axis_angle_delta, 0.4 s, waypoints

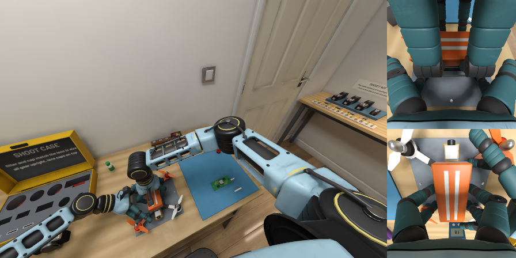R 409 25 879, 1 1 -100, 1 100 1, 50, tips 19 -32 130, 19 34 131, -19 34 131, -19 -32 131. L 411 58 853, -2 -79 -62, -100 2 0, 112, tips 19 92 115, 19 -92 115, -19 -58 131, -19 58 131. Base. Camera 125 -35 1460, 68 -32 -66, -42 -91 0

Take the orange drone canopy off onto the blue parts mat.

right position: 0.1 0.0 0.4; rotation: -0.62 0.76 -0.21 0.2; gripper: 3.5; thumb: 0.0 1.6 -0.4; index: 0.0 -2.7 -0.7; middle: 0.0 -2.7 -0.7; ring: 0.0 2.5 -0.7
left position: 0.0 0.1 -1.1; rotation: 0.12 -0.80 0.59 0.2; thumb: 0.0 0.0 0.0; index: 0.0 0.0 0.0; middle: 0.0 0.1 0.1; ring: 0.0 -0.8 0.2
base: 0.0 0.0 0.0
